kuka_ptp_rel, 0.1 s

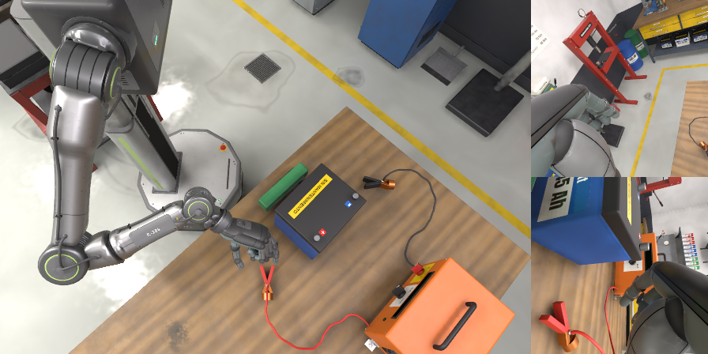R joints -21 51 133 -1 -68 11, 418 -585 1054, 17 -66 -74, 98 16 8, 53, tips 18 7 148, 18 105 149, 8 52 88, -12 49 75, -26 47 70. L joints 115 -3 42 9 -115 34, 697 -133 1650, 0 0 -100, -100 0 0, 114, tips 18 13 147, 25 -124 148, 5 -124 149, -15 -125 145, -33 -123 122. Torso joints 928. Camera 437 -710 2006, 0 37 -93, 100 2 0

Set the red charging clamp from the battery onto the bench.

R: GRIP(54.0)
R: SET_ring({ring_x 0.0, ring_y 0.1, ring_z 1.3})
L: PTP_REL {A1 -0.03, A2 -0.01, A3 0.10, A4 -0.01, A5 -0.06, A6 0.01}
